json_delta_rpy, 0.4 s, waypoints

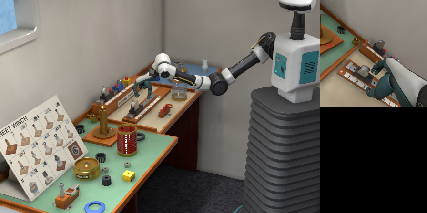R 627 -403 121, 1 0 -100, 72 -70 1, 46, tips 15 16 125, 24 78 126, 7 78 126, -10 40 65, -21 39 60. Base. Camera 1401 1754 1113, -34 -84 -42, -93 37 0

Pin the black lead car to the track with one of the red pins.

{"arm": {"position": {"x": -76.3, "y": 38.4, "z": -22.1}, "rotation": {"roll": -0.3, "pitch": 0.6, "yaw": -1.1}, "thumb": {"thumb_x": 0.0, "thumb_y": 0.1, "thumb_z": 0.0}, "index": {"index_x": -0.1, "index_y": -0.3, "index_z": 0.0}, "middle": {"middle_x": 0.0, "middle_y": 0.2, "middle_z": 0.0}, "ring": {"ring_x": 0.0, "ring_y": 0.1, "ring_z": 0.7}, "little": {"little_x": -0.4, "little_y": 0.7, "little_z": -0.8}}, "base": {"forward": 0.0, "left": 0.1, "turn_left": 0.0}}
